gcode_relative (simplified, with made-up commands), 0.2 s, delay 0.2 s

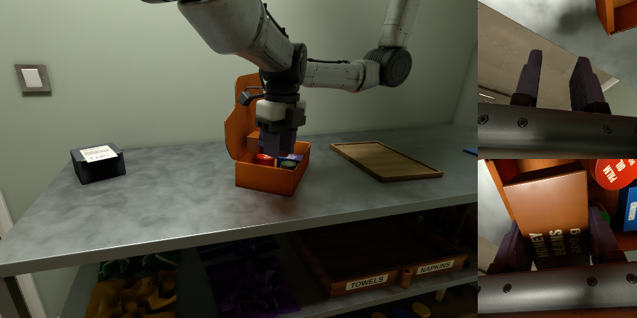R 160 135 124, 14 9 -99, 52 -86 0, 57. L 40 216 152, 1 0 -100, 1 -100 0, 33. Base. Camera -359 606 347, 76 -54 -37, -58 -81 0

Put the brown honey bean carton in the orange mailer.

T1 G91 G1 X0.1 Y0.7 Z-36.9 A0.0 B0.0 C0.0 S54.8
